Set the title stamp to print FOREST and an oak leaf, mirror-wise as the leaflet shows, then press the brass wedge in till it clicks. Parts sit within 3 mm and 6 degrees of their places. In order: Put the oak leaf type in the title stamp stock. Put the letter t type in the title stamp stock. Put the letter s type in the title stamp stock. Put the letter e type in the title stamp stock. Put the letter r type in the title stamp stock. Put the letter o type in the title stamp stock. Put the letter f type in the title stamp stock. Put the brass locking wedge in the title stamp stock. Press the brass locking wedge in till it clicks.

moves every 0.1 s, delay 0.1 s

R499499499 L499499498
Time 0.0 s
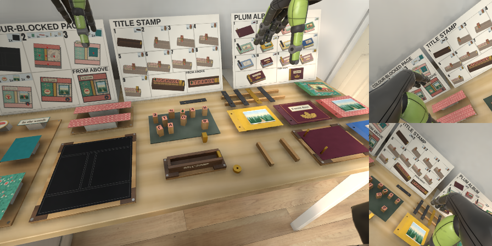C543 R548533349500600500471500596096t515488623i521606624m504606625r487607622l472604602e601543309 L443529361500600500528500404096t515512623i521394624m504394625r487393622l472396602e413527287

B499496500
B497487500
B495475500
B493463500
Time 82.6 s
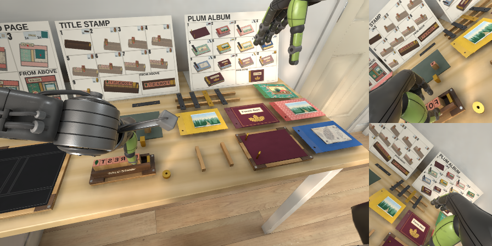C543 R548534349500600500471500596096t515488623i521606624m504606625r487607622l472604602e601543310 L467585318500600502520501402017t515475624i516431626m506457574r490459565l479460558e404508271

L498505548e510513518
L498518546499501500500l500501501e510520522
L498516530500501500500
L498507511
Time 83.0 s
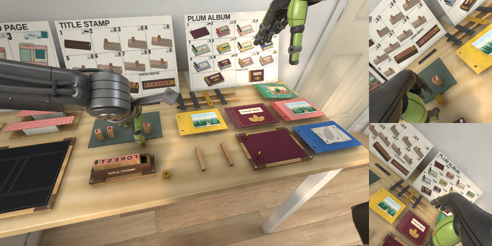C543 R548534349500600500471500596096t515488623i521606624m504606625r487607622l472604602e601543309 L467589337499600499519499402017t515475624i516431626m506457574r490460566l479461559e408512276

hold
hold
L500500499
L500502499
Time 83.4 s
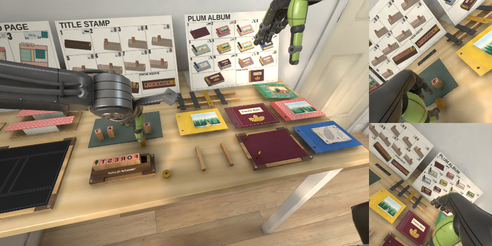C543 R548533349500600500471500596096t515488623i521606624m504606625r487607622l472604602e601543310 L467589339499600500518500402017t515475624i516431626m506457574r490460566l479461560e408514278

L500503498500500499500
L500504498
L499504498
L499505498501500500500
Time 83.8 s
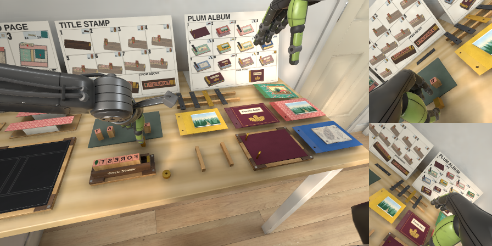C543 R548534349500600500471500596096t515488623i521606624m504606625r487607622l472604602e601543309 L467591338500600500518500402017t515475624i516431626m506457574r490460566l479461560e408514278

L499505499
L500505499
L500505499
L499505499
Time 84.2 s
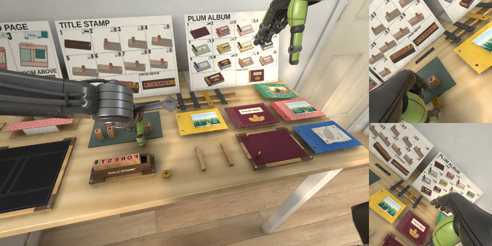C543 R548534349500600500471500596096t515488623i521606624m504606625r487607622l472604602e601543309 L467594338500600501518501402017t515475624i516431626m506457574r490460566l479461560e408516279

L499505499
L499503499
hold
hold
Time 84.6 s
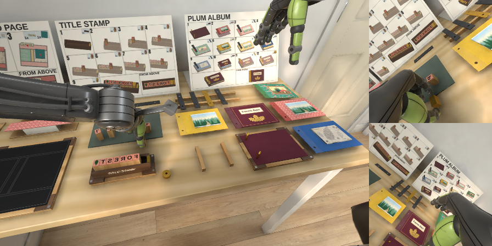C543 R548534349500600500471500596096t515488623i521606624m504606625r487607622l472604602e601543309 L467596338500600501518501402017t515475624i516431626m506457574r490460566l479461560e408517280

Lt500498500i500503500
Lt500496500i500506500
hold
Lt500496500i500506499
Lt499497500i500506500
Lt499497500i500505500
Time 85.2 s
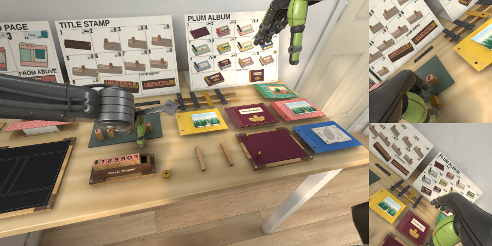C543 R548534349500600500471500596096t515488623i521606624m504606625r487607622l472604602e601543309 L467596338500600501518501402010t516471624i516437626m506457574r490460566l479461560e408517280

Lt500499500i500502500
Lt501493498i501507497m500500498r500500498l500499499
Lt502486496i502513495m500500497r500500497l501500497
Lt502483495i503516494m500500497l501500497
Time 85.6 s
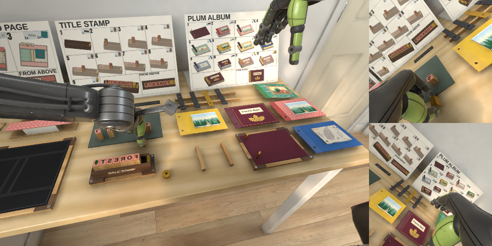C543 R548534349500600500471500596096t515488623i521606624m504606625r487607622l472604602e601543309 L467596338500600501518501402008t515471624i516439626m506456574r490460566l479461559e408517280

Lt502483494i503516494m500500497r500500497l501499497
L500496499t502483495m500500497r500500497l501500497
L500492499m500500497l500500498
L499487499m500500497r500500497l500500498
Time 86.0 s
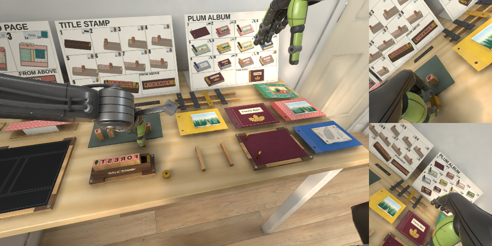C543 R548534349500600500471500596096t515488623i521606624m504606625r487607622l472604602e601543309 L467595338500600500518500402006t515469624i516440625m506456570r490460562l479460555e408517280

L499483499e501490494
L499480499m500500497r500499497l500499498
L500479498
L503477484m500500497r500499498l500499498
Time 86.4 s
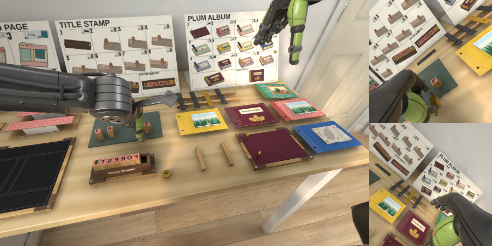C543 R548534349500600500471500596096t515488623i521606624m504606625r487607622l472604602e601543309 L467590338500600501518501402006t515469624i516440625m506456567r490460559l479460554e408513278

L508475465499500500500
L510483453e500480484
L510495453m500499498r499499499l500499499e503484488
L507503468e503492495
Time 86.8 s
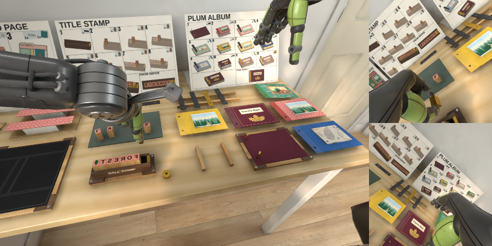C543 R548534349500600500471500596096t515488623i521606624m504606625r487607622l472604602e601543309 L470581326500600500519500402006t515469624i516440625m506456564r491459557l479459551e407507272

L502505486
hold
hold
hold
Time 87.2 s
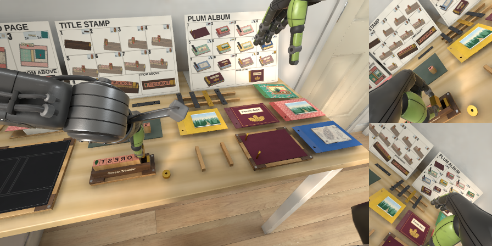C543 R548534349500600500471500596096t515488623i521606624m504606625r487607622l472604602e601543310 L471582318500600500519500402007t515469624i516440625m506455563r490458556l478458551e408505271

hold
L500499499500499500500
L500501499501498500500
L499503499502498501500
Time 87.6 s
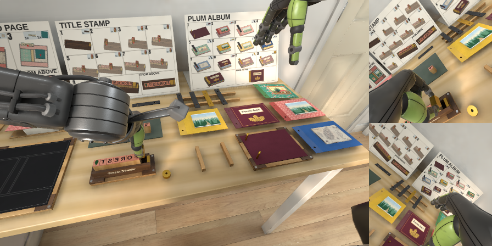C543 R548534349500600500471500596096t515488623i521606624m504606625r487607622l472604602e601543310 L471582318500600500520500402007t515469624i516440625m506455562r490458556l478458551e408505271

L499504499
L499504499
L499505499
L499505498
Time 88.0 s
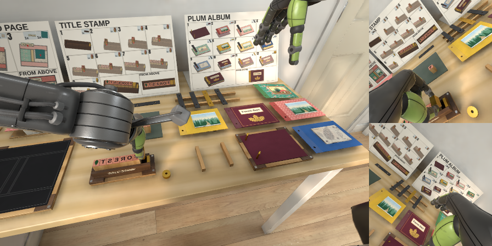C543 R548534349500600500471500596096t515488623i521606624m504606625r487607622l472604602e601543310 L471584319499600501521501402007t515469624i516440625m506455562r490458556l478458551e409505272

L500505498
L500504499
L499504499
L499505499
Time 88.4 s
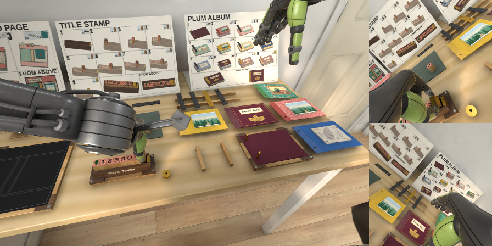C543 R548534349500600500471500596096t515488623i521606624m504606625r487607622l472604602e601543310 L471587318499600501521501402007t515469624i516440625m506455562r490458556l478458551e409506273

L499505499
L500505499
L500504499t503483495r500499499
L499502499
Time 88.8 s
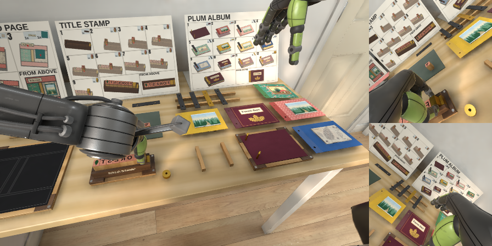C543 R548534349500600500471500596096t515488623i521606624m504606625r487607622l472604602e601543310 L471589318499600501521501402007t515469624i516440625m506455562r490458556l478458551e410508274

L499500499
hold
hold
Lt501489497i501511497
Lt500497499i500503499
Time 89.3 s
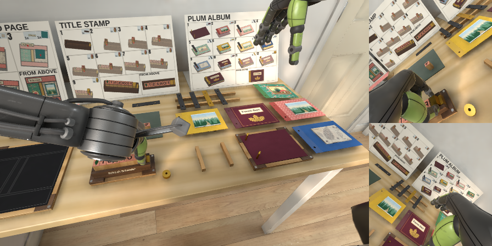C543 R548534349500600500471500596096t515488623i521606624m504606625r487607622l472604602e601543310 L471590318499600501521501402007t516469624i516440625m506455562r490457556l478458551e410508275

Lt500502500i500499500
Lt500504500i500497500
Lt500504500i500496500
hold
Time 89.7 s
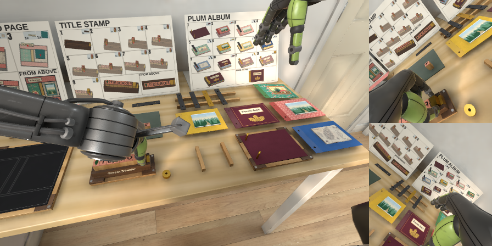C543 R548534349500600500471500596096t515488623i521606624m504606625r487607622l472604602e601543310 L471590318499600501521501402010t516472624i516438626m507455562r490457556l478458551e410508275

Lt500501500i500496500m500501504r500501504l500501503
Lm500501506r500501503
Lt499500500i499498500m500500507r500502507l501502506
L500496498499501499500m500500506r500501504l500501503
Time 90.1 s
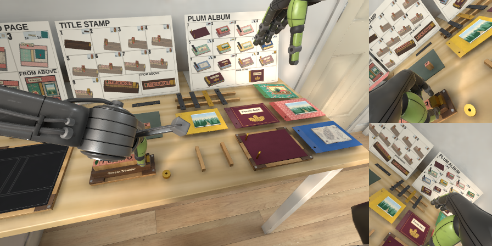C543 R548534349500600500471500596096t515488623i521606624m504606625r487607622l472604602e601543310 L471590318499600501521501402015t516474624i516433625m507456566r490458558l478459553e410508275

L501492498m500500505
L500489499m500501504r500500502l500500502
L499489500m500500502r500500502
L499492503m500500501r500500502e500495496
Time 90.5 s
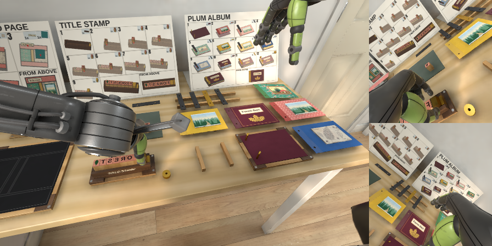C543 R548534349500600500471500596096t515488623i521606624m504606625r487607622l472604602e601543310 L472587318500600500520500402015t515474624i515432626m507457573r490459563l478460556e409507274

L498494506r500500502l501500502
L497497508
L497499509
L497501508
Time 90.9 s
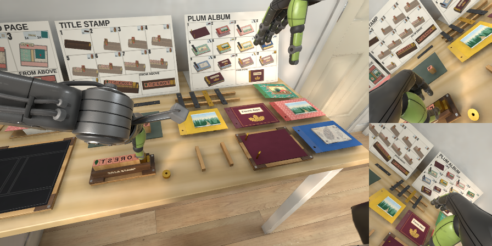C543 R548534349500600500471500596096t515488623i521606624m504606625r487607622l472604602e601543310 L471585321500600500520500402015t515474624i515432626m507457574r490459565l479460559e409506273

L498502505
L499503502
L500504500
L499504499
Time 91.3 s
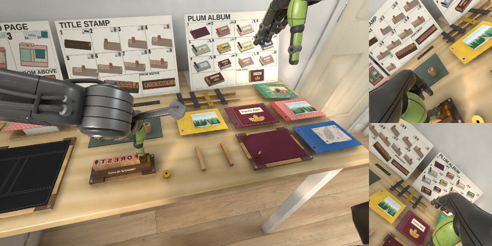C543 R548534349500600500471500596096t515488623i521606624m504606625r487607622l472604602e601543310 L471586324500600500520500402015t515474624i515432626m507457574r490459566l479460559e409508274

L499504499
L499505499
L499506499
hold
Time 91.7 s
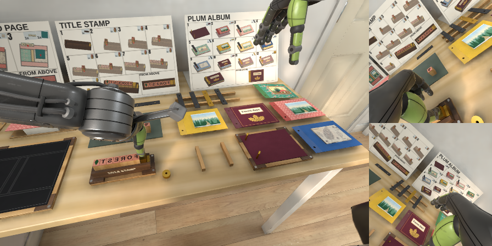C543 R548534349500600500471500596096t515488623i521606624m504606625r487607622l472604602e601543310 L471587324500600500520500402015t515474624i515432626m507457574r490459566l479460559e409509275

hold
hold
L499502499t501510501i500491500
L499498499t501517501i500486500
L499492499t501520501
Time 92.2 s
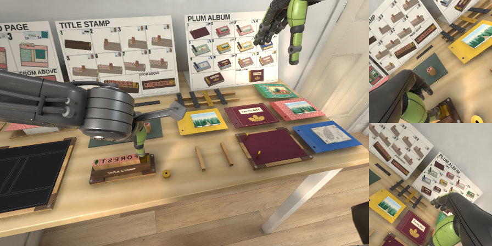C543 R548534349500600500471500596096t515488623i521606624m504606625r487607622l472604602e601543310 L471587324500600500520500402019t515476624i515427626m507457574r490459566l479460559e409509275

L498486498t500515500
L495480497t500502500e496490489
L490478497t500496500e492490485
L484479496
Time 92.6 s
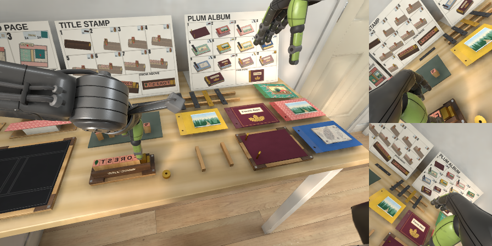C543 R548534349500600500471500596096t515488623i521606624m504606625r487607622l472604602e601543310 L469581323500600500520500402040t515492625i515418626m507457574r490459566l479460559e407506272

L477481495
L471482493
L466482492
L464479492
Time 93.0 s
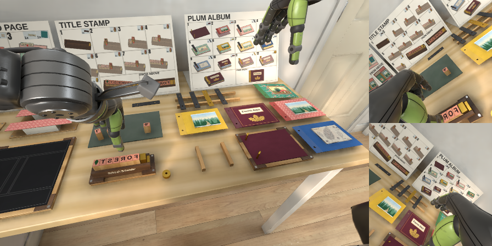C543 R548533349500600500471500596096t515488623i521606624m504606625r487607622l472604602e601543310 L459573321500600500520500402036t516489625i515418626m507457574r490459566l479460559e399505263

L465476492e475502469
L470478493e480502472
L476482494e485503478
L483487495499500500500e490503485
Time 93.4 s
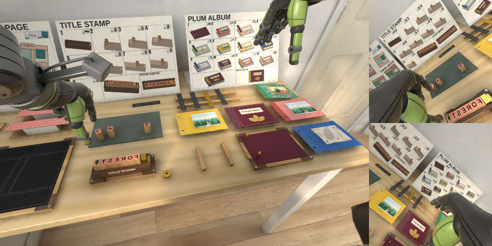C543 R548534349500600500471500596096t515488623i521606624m504606625r487607622l472604602e602543310 L446564319500600500520500402036t516489625i515418626m507457574r490459566l479460559e388506251

L488491497
L494495499
L498498499
hold
